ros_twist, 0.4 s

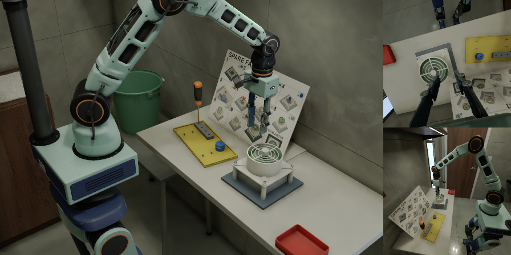R 511 -171 211, 0 0 -100, -1 100 0, 44. Base. Camera -381 -992 955, 51 67 -54, 80 -61 0

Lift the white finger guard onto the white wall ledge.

twist: {linear: {x: -0.012, y: -0.109, z: -0.067}, angular: {x: 0.00, y: 0.01, z: 0.04}}
gripper: {position: 0.044}
cmd_vel: {linear: {x: 0.000, y: 0.000}, angular: {z: 0.000}}
